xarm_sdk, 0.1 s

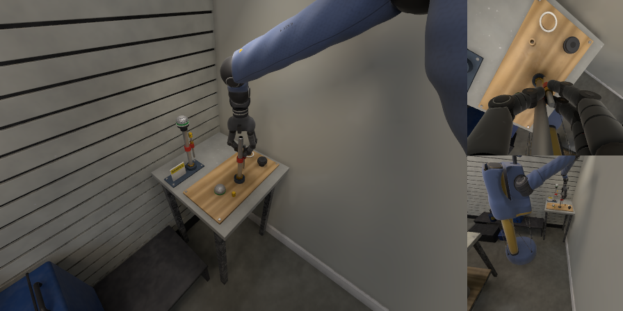R 781 104 940, 0 -8 -100, 0 -100 8, 0, tips 0 -11 175, 15 13 178, -15 10 177. Base. Head 11 40. Camera 141 15 1463, 75 15 -65, 20 -98 0
arm.set_servo_cartesian([780.6, 104.5, 940.3, 175.6, -0.2, 0.2])
arm.set_gripper_position(3)
arm.move_thumb(0.0, -11.3, 175.0)
arm.move_index(15.2, 13.2, 177.7)
arm.move_middle(-15.2, 10.2, 177.5)
base.move(0.0, 0.0, 0.0)
head.move(11.5, 40.2)

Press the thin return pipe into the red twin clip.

arm.set_servo_cartesian([780.6, 104.3, 931.8, 175.5, -0.1, 0.2])
arm.move_thumb(0.0, -5.3, 173.0)
arm.move_index(15.2, 7.2, 175.7)
arm.move_middle(-15.2, 5.7, 175.5)
base.move(0.1, 0.0, 0.0)
